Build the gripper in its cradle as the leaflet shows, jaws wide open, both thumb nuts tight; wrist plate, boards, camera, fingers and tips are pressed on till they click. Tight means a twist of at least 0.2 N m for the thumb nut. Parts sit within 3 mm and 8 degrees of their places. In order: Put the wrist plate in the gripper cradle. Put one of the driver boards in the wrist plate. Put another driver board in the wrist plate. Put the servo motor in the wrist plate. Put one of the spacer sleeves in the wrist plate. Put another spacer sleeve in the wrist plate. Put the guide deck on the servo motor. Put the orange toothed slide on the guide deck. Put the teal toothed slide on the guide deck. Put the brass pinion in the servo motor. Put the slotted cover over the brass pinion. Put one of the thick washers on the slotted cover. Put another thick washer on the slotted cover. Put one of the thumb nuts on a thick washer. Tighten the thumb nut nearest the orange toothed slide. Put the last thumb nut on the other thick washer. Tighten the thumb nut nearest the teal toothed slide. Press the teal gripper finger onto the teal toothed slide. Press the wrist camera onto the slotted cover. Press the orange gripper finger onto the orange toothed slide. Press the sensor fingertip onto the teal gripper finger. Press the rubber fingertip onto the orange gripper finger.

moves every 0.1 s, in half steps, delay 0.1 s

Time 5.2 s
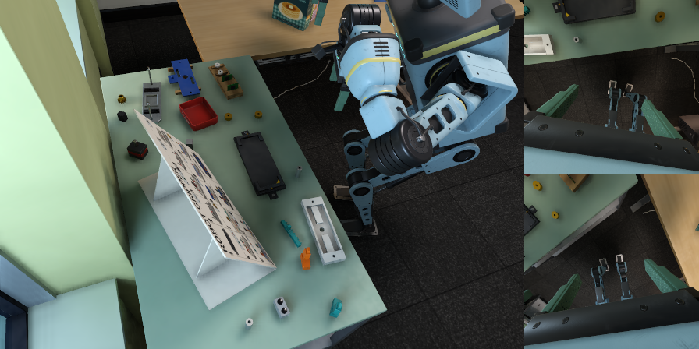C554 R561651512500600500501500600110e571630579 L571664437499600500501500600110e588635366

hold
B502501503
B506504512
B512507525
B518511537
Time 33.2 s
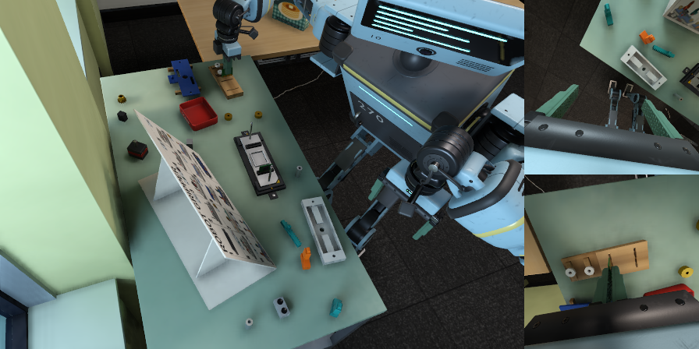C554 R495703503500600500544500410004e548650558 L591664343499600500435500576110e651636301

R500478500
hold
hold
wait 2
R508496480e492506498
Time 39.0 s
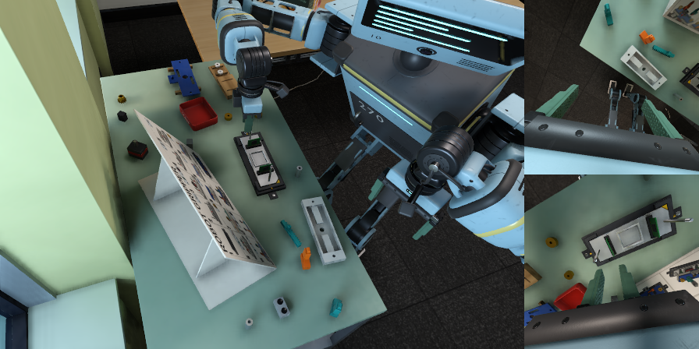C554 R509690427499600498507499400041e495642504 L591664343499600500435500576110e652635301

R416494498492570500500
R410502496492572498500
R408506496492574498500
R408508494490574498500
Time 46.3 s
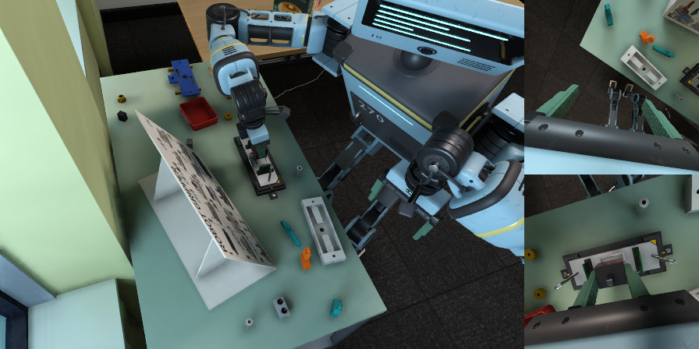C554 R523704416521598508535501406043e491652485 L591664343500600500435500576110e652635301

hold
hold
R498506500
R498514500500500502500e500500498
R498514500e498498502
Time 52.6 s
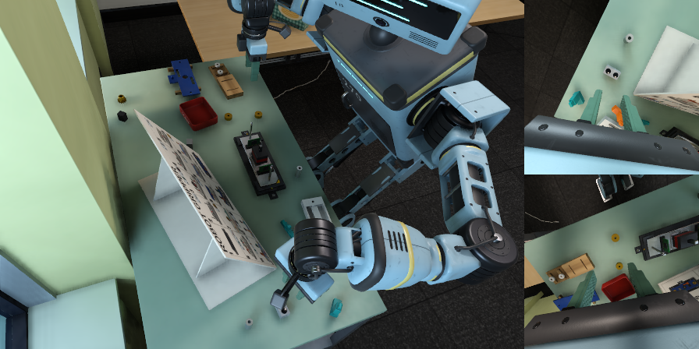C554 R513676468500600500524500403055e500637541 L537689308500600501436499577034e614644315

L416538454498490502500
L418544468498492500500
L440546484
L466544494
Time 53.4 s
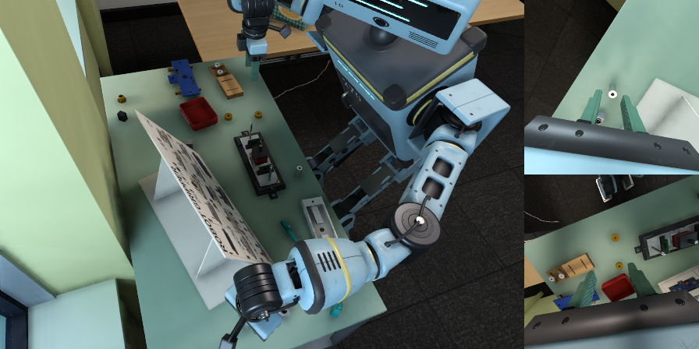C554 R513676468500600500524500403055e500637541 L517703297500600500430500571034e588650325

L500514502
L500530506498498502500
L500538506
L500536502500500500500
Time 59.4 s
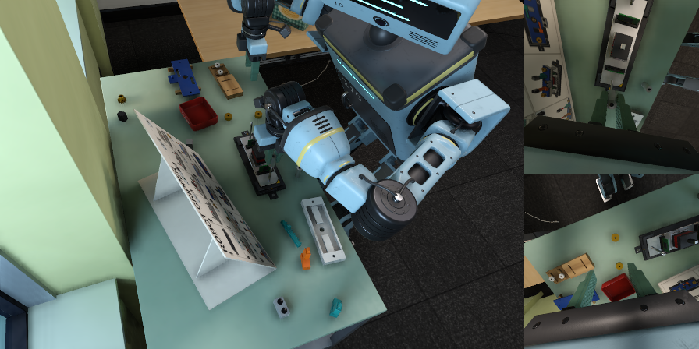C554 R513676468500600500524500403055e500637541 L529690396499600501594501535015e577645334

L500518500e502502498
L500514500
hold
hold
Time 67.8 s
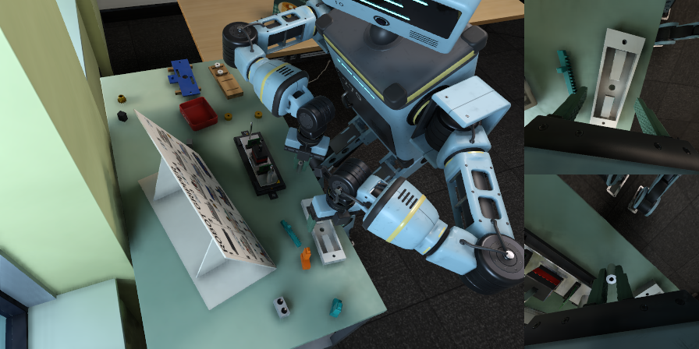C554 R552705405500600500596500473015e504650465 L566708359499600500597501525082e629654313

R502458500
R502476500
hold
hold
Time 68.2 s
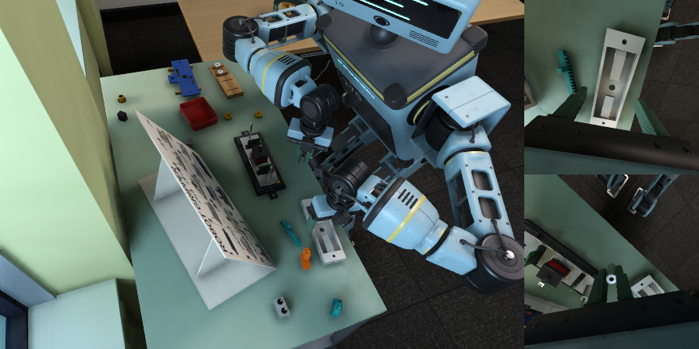C554 R552699405500600500596500473015e504647465 L566708359499600500597501525082e629654313

hold
R486490510500494500500
R472478522500486500500
R454470536500478498500
R438468548500470498500
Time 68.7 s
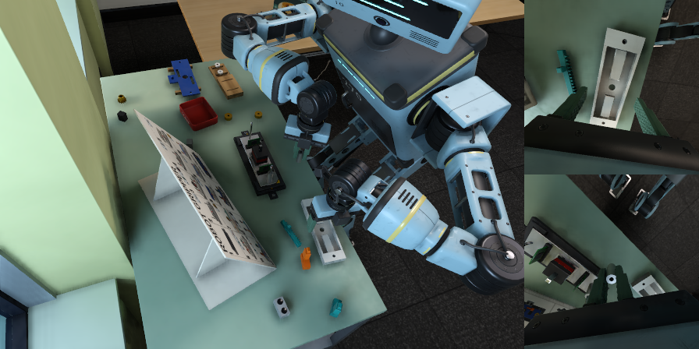C554 R548696409500600500598500480015e501645471 L566708359499600500597501525082e629654313

R430466554500466500500
R428468556502466500500e472480580
R428470558502464500500e476486582
R426474558500464500500e480494584 Le498492500
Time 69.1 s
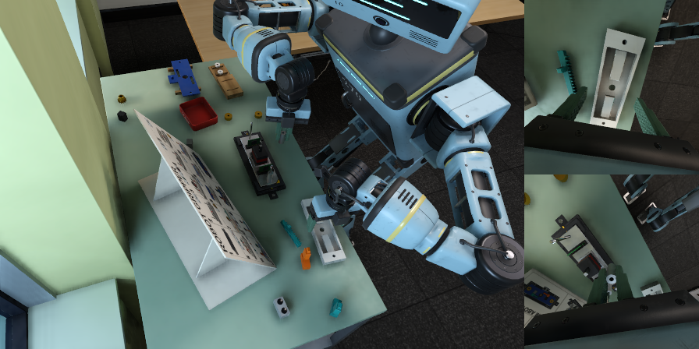C554 R533689421501600500600499505015e495642489 L566708359499600500597501525082e629654313

R428482556500466500500
R432490552500468502500
R448504540502474502500
R468514524502484500500
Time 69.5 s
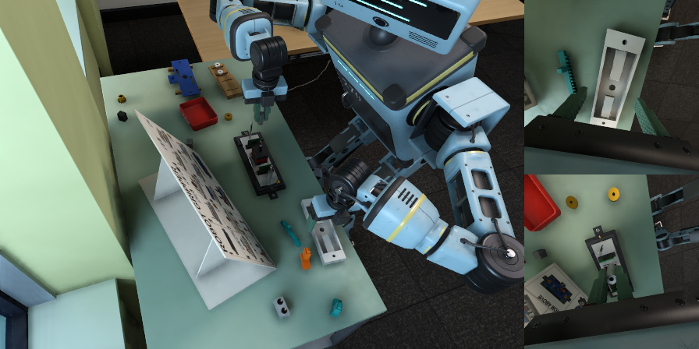C554 R519686432500600500596500528015e493642502 L566708359499600500597501525082e629653313

R484512512
R496504504500498500500
R500500500
hold
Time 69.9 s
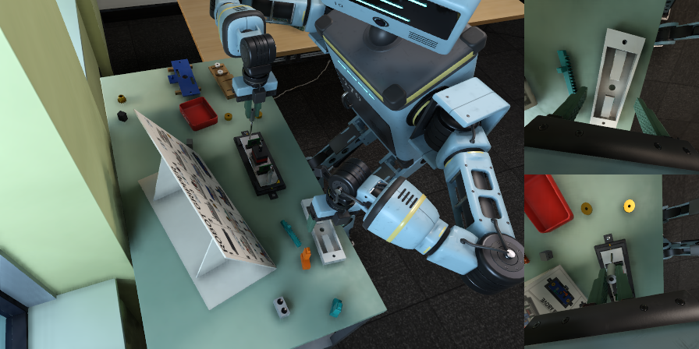C554 R515688435500600501594499535015e492644507 L566708359499600500597501525082e629653313

R500502500
R500510498
R500518498
R500520498
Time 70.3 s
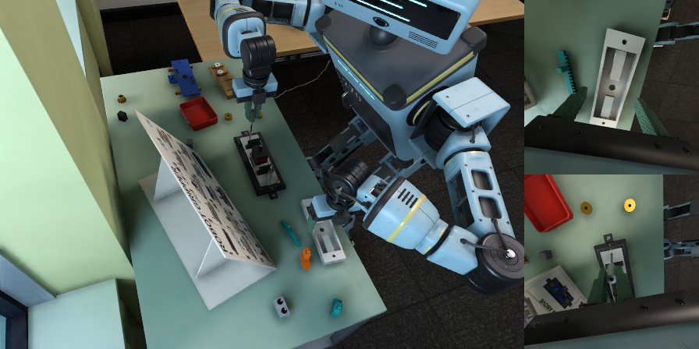C554 R515689435500600501594499535015e492645507 L566708359499600500597501525082e629653313

R500518500
R500520500
R500524500
R500510500
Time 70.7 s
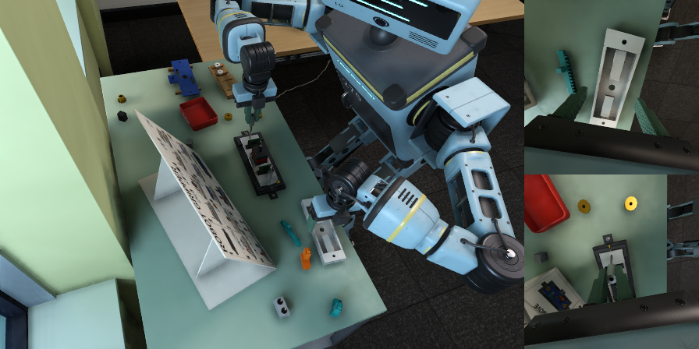C554 R515693435500600501594499535015e492647507 L566708359499600500597501525082e629653313

hold
hold
R500500500
R500494500
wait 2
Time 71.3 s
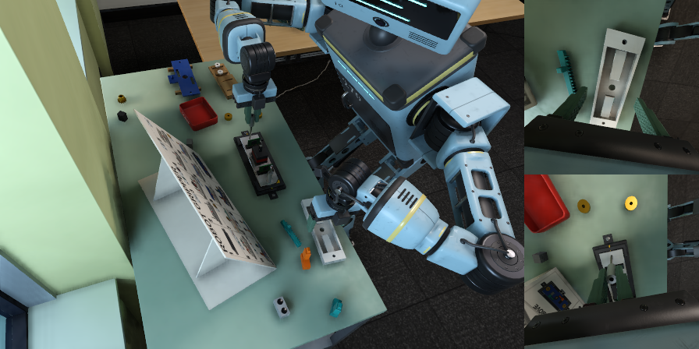C554 R515693435500600501594499535015e492647507 L566708359499600500597501525082e629653313

R500504500
R498510500
R498510500
hold
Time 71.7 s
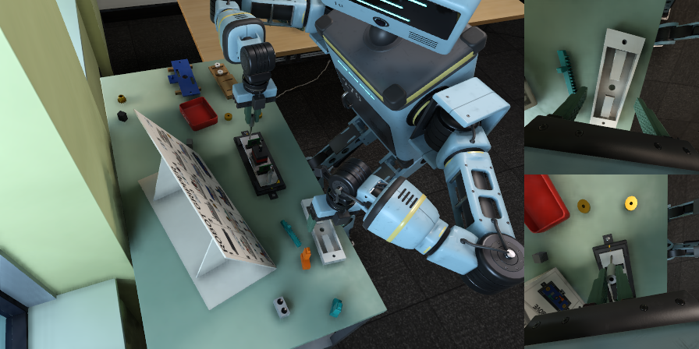C554 R515694435500600501594499535015e492648507 L566708359499600500597501525082e629653313

hold
R500500500
R500504500
R500522500
R500542500
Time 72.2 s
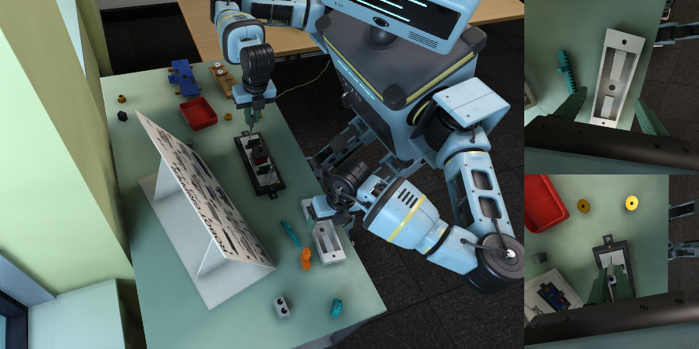C554 R515694435500600501594499535015e492648507 L566708359499600500597501525082e629653313

R498554500
R498554500
R498546500498500502500
R500534500e500508504
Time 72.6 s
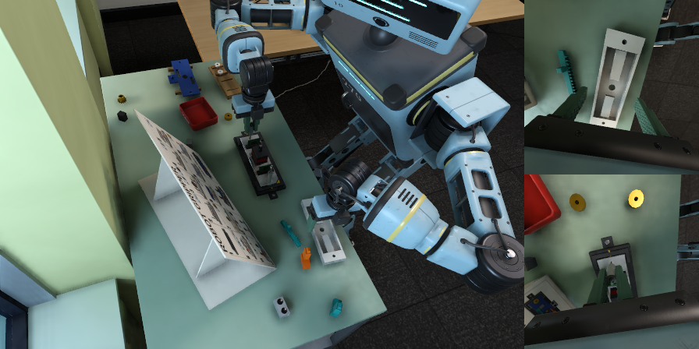C554 R515706435501600501594499535015e492655508 L566708359499600500597501525082e629653313

R500518500
hold
hold
R498502500500500500515
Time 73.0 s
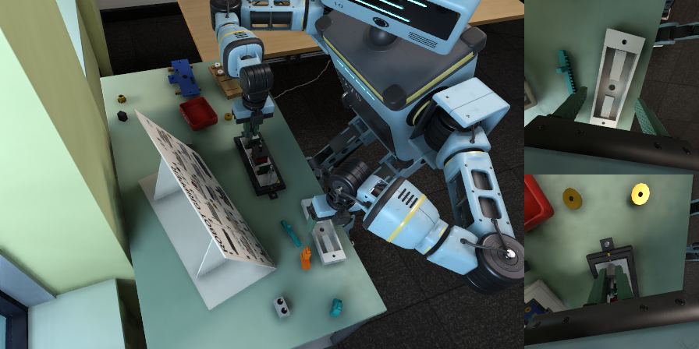C554 R515709435500600500594500535015e492655508 L566708359499600500597501525082e629653313

R498502500500500500512
hold
hold
R502496500 L500504500
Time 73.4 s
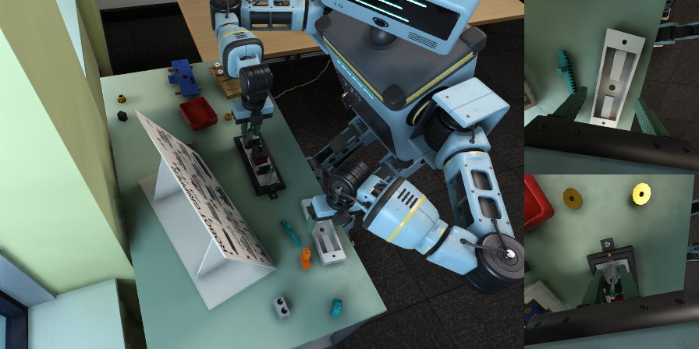C554 R515709435500600500594500535027e492655508 L566708359499600500597501525082e629653313

R502476500 L500522498500500498500
R500456498 L500538498
R500440498 L500540498
R500436500 L500530500
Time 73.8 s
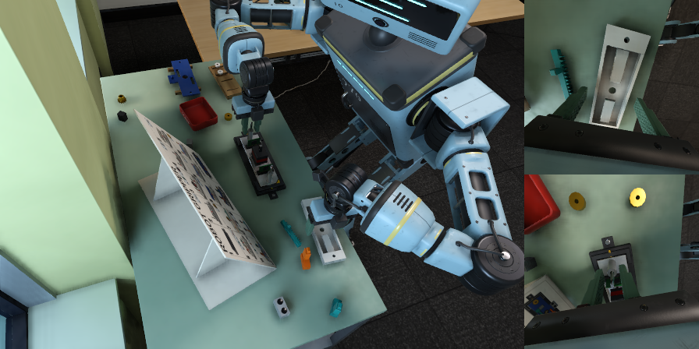C554 R515701435500600500594500535027e492651508 L566715358500600500597500525082e628656313

R492440500502504500500 L500516500
R478454500502514500500 L500506500498500500468
R450472498500534500500
R424490498500552500500
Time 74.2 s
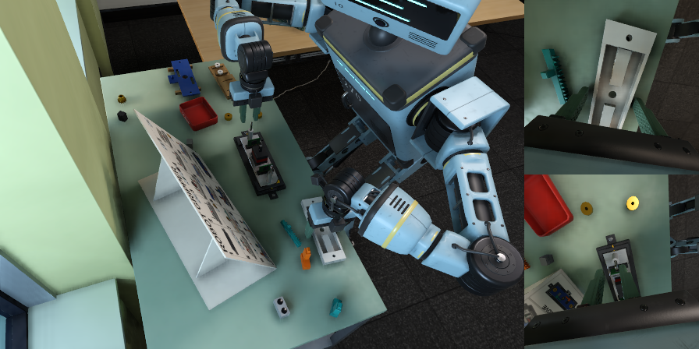C554 R512691435500600501596500527027e492646507 L566717358500600499597500524070e628656313

R412506500500564500500
R410516500498572500500
R410522500498574500500
R408524498500574500500e500504498 L500496500
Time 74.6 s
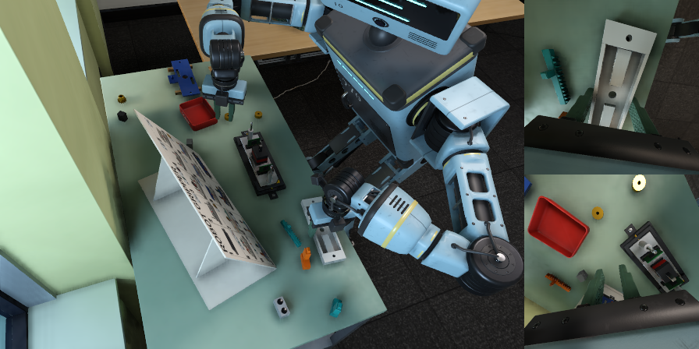C554 R490694435500600500596500471027e492648511 L566717358500600499597500524060e628656313

R404526494500572502500 L498484500
R400528492500568502500 L498470500
R398528490500564502500 L500454500
R398526486500556502500 L500442500
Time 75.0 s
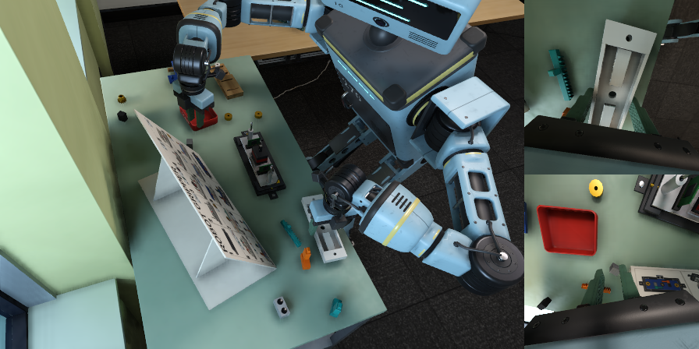C554 R469700434501600501569500427027e492649506 L566711358500600499597500525060e628654313

R400524484498548502500 L500444500
R406524482498540502500 L500458500
R426524486500528502500 L500476500
R450522488500516502500
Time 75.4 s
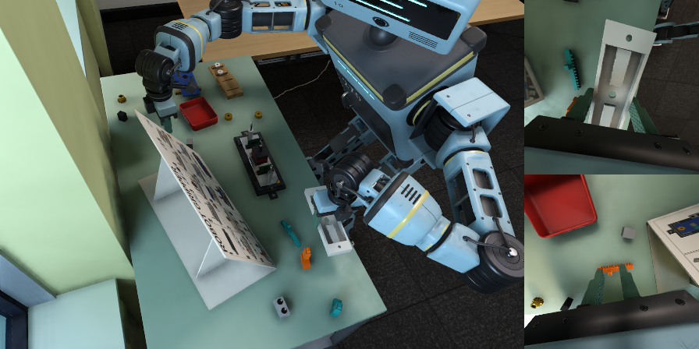C554 R450705431501600501544500410027e493651494 L566702358500600499597500524060e628651313

R476514492500508502500
hold
hold
hold
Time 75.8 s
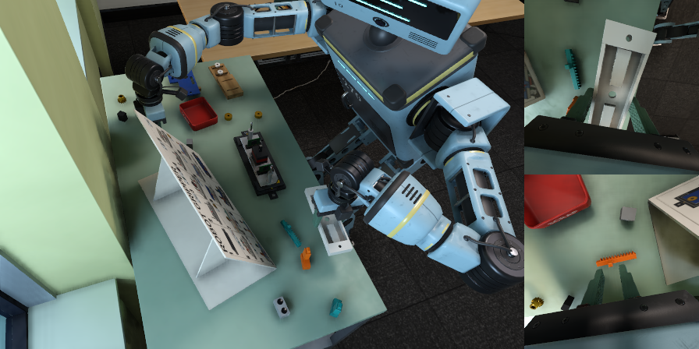C554 R447707430500600501540501408027e494652490 L566702358500600499597500525060e628651313

L492482506
L480464512
L458454526500498500500e442476506
L440454538
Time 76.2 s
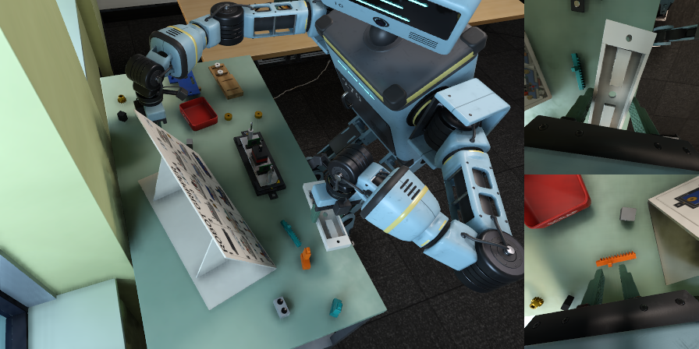C554 R447707430500600501540501409027e494652490 L561696361500600499597500525060e621648313

L428460548500496500500
L424470554
L422476558500496502500
L422480562500494502500e410482538
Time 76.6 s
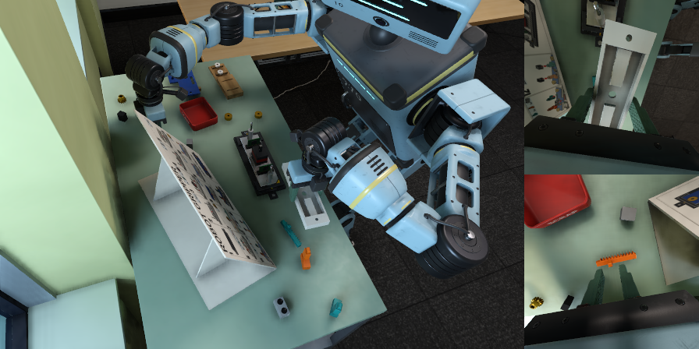C554 R447707430500600501540501409027e494651490 L545688373500600499596500528060e600645319

L422482562500494502500e412480546
L422484560500494502500e418482550
L422484560
L422482558502496500500
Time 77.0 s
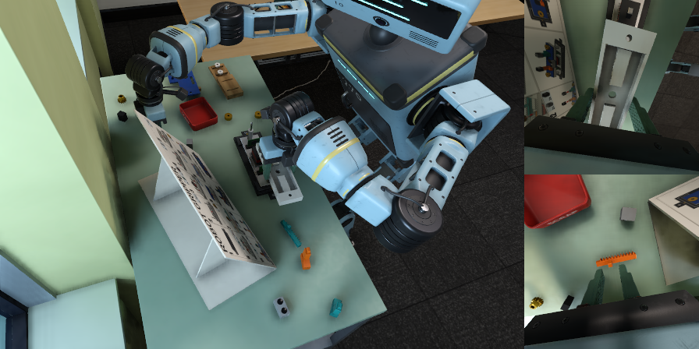C554 R447707430500600501540501409027e494651490 L528685386500600499595500532060e581641331

L422484556502496502500
L424486550500496502500
L440492538
L458498524
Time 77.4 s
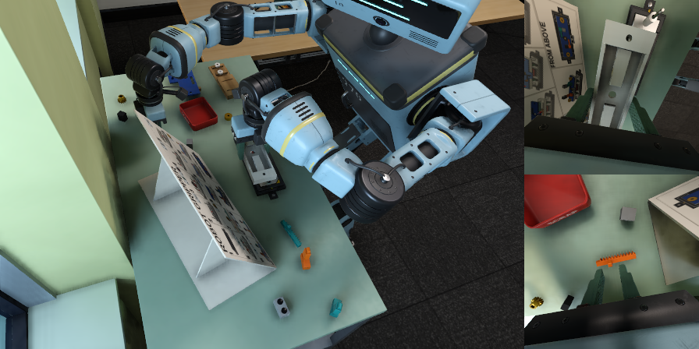C554 R446707430500600501540501409027e494651490 L513682398500600500594500534060e568640344

R500500500 L478502510
hold
L500500500
hold
L502500502
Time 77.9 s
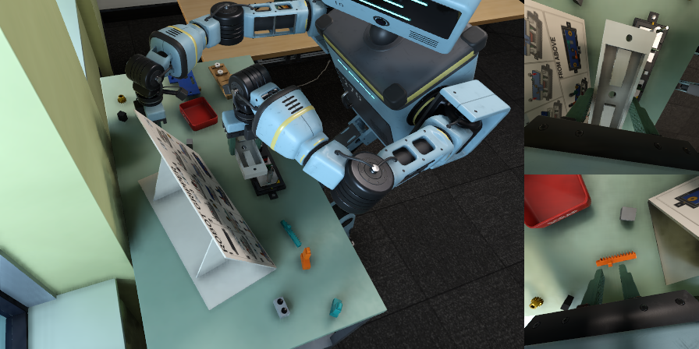C554 R447707430500600501541501409027e494651490 L510682399499600500594501534060e566640346

L514504516
L528510532e498500502
L542518552e494500508
L550524560e492504510
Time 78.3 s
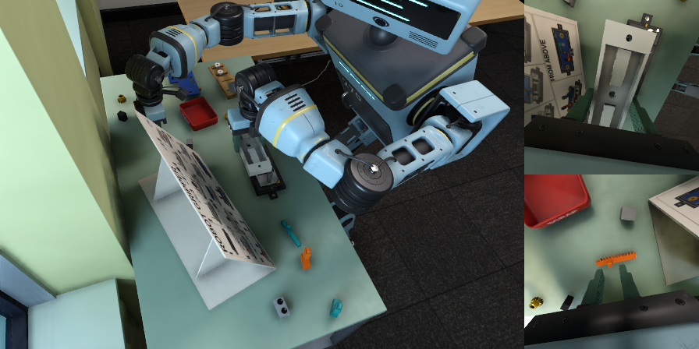C554 R447707430500600501540501409027e494652490 L516685406499600500594501534060e566640347

L542526552
L528526534
L514514516
L506506506500500498500
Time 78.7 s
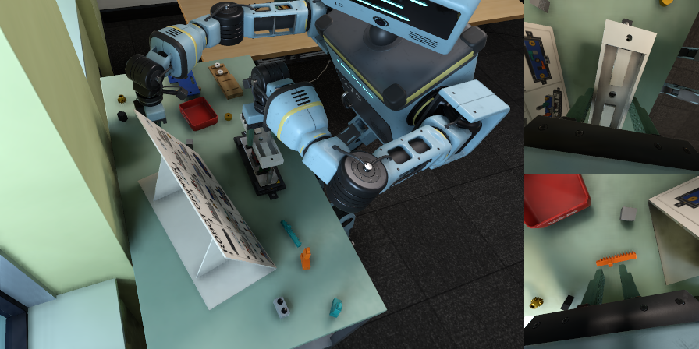C554 R446707430500600501540501409027e494652490 L523690414499600500594501534060e565642348

hold
hold
L500506500
L500514500
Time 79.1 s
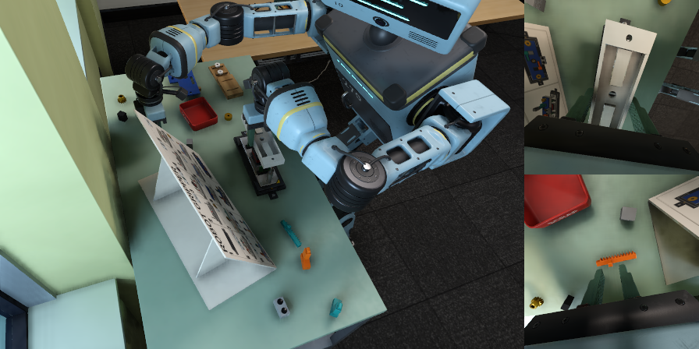C554 R446707430500600501540501409027e494652490 L523690414500600500594500534060e564642349

L500516498
L498514498
L500514500
L500514502
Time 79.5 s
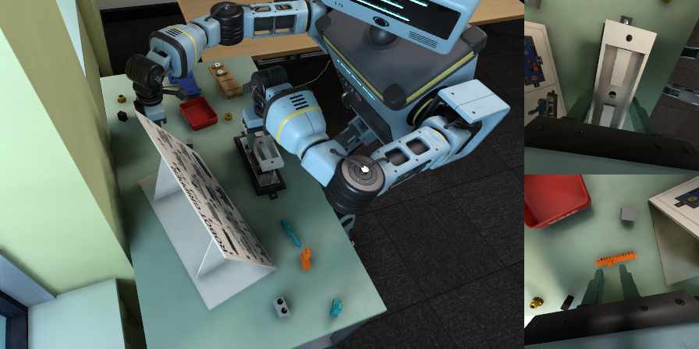C554 R447707430500600501540501409027e494652490 L523694414500600500594500534060e564645348

L500514500
L500512500
hold
hold
